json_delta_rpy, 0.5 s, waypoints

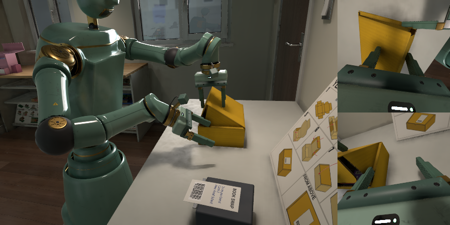R 599 -182 84, 85 22 -48, 19 -97 -11, 110. L 603 -54 137, 7 -1 -100, -100 0 -7, 65. Base. Camera 673 -885 440, -26 89 -37, 96 26 -6

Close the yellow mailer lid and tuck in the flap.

{"right": {"position": {"x": 0.3, "y": 0.2, "z": -8.9}, "rotation": {"roll": -2.0, "pitch": 0.9, "yaw": 0.1}}, "left": {"position": {"x": 7.7, "y": 0.3, "z": -10.3}, "rotation": {"roll": 0.4, "pitch": -1.4, "yaw": 0.0}}, "base": {"forward": 0.0, "left": -0.1, "turn_left": 0.0}}
